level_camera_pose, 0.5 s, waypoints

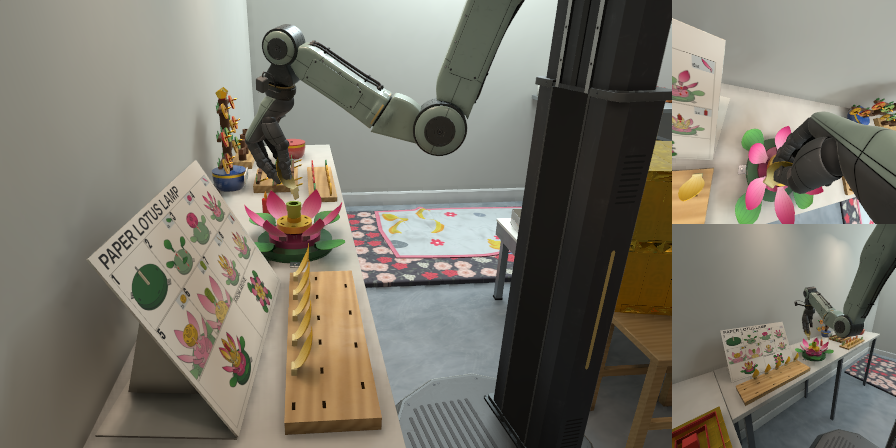R -116 314 1041, 39 91 -16, -77 42 48, 0, tips 19 49 149, 30 65 150, 8 64 150, -14 52 68. Base. Camera 517, 0 38 92, 100 0 0
R471578510539591484423542548000t500500500i500500500m500500500r500500500 B500500500

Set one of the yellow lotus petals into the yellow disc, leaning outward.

R473583538508593464483537591000t500507498i500497499m499497499
